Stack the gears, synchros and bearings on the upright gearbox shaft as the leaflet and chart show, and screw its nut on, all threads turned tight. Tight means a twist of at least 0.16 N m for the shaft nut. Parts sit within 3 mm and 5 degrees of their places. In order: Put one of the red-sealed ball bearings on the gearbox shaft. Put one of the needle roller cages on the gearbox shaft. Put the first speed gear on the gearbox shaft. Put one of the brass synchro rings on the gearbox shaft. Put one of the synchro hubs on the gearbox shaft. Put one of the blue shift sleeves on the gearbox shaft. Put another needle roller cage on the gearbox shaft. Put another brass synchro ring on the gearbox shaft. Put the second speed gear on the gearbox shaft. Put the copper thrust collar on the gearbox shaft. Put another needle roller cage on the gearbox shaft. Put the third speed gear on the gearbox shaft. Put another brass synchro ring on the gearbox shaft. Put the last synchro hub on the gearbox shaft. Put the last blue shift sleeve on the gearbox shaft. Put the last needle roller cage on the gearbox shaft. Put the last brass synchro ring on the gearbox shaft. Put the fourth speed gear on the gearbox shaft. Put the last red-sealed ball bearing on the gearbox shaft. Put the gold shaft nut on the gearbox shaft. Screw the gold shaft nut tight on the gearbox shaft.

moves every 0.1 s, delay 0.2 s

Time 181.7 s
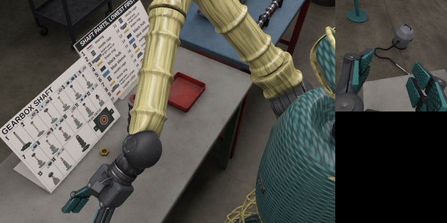C551 R452708335438565455441500581070e514626471

hold
hold
hold
hold
hold
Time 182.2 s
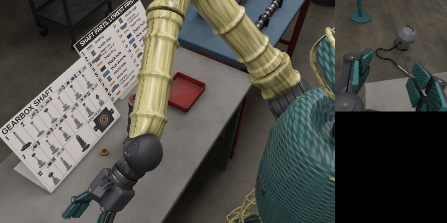C551 R453708334439565454440500580070e512626469

R500505507501500499484
R499511516502500497500
R497519528503500495500
R495526539505500493500
R495530544504503490500
R496531545501507489500
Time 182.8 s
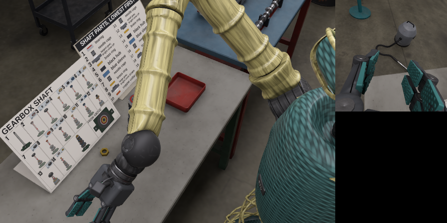C551 R452713341442568456440500580054e512628474

R495531545500510488500
R495531545499512486500
R496531544498513486500
R496531544498515486500
R495530544498517486500
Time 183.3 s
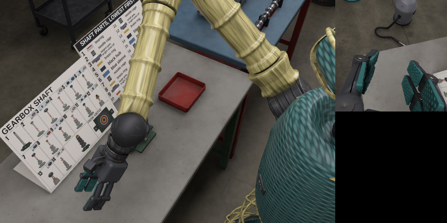C551 R450730366453581465453511588054e511637492

R495531544498519485500
R495532545498520485500
R495531545499521486500
R496531544499522487500
R496531543500522487500
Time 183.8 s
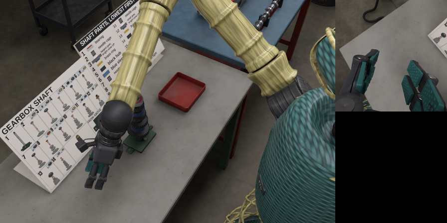C551 R447748391466591474489524597054e511647507

R495531544501522488500
R495531544501522489500
R496531544502522489500
R495531544503521489500
R495531544504521490500
